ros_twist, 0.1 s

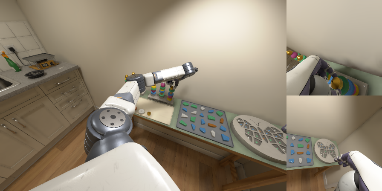R 477 31 423, 0 0 -100, 100 0 0, 96, tips 15 -12 123, 21 106 124, 4 106 125, -13 107 122, -28 104 102. L 591 534 164, 1 -1 -100, -2 -100 1, 13, tips 11 -27 124, 17 -64 126, 7 -45 69, -10 -42 62, -22 -40 56. Base. Head 63 40. Camera 89 76 609, 35 68 -64, 89 -46 0

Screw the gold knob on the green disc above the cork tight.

right_twist: {linear: {x: 0.000, y: 0.000, z: 0.000}, angular: {x: 0.00, y: 0.00, z: 0.00}}
right_gripper: {position: 0.096}
right_thumb: {thumb_x: 0.000, thumb_y: 0.000, thumb_z: 0.000}
right_index: {index_x: 0.000, index_y: 0.000, index_z: 0.000}
right_middle: {middle_x: 0.000, middle_y: 0.000, middle_z: 0.000}
right_ring: {ring_x: 0.000, ring_y: 0.000, ring_z: 0.000}
right_little: {little_x: 0.000, little_y: 0.000, little_z: 0.000}
left_twist: {linear: {x: 0.000, y: 0.000, z: 0.000}, angular: {x: 0.00, y: 0.00, z: 0.00}}
left_gripper: {position: 0.000}
left_thumb: {thumb_x: -0.005, thumb_y: -0.012, thumb_z: 0.004}
left_index: {index_x: 0.010, index_y: 0.008, index_z: 0.000}
left_middle: {middle_x: 0.000, middle_y: 0.000, middle_z: 0.000}
left_ring: {ring_x: 0.000, ring_y: 0.000, ring_z: 0.000}
left_little: {little_x: 0.000, little_y: 0.000, little_z: 0.000}
cmd_vel: {linear: {x: 0.000, y: 0.000}, angular: {z: 0.00}}
head: {pan: 0.00, tilt: 0.00}
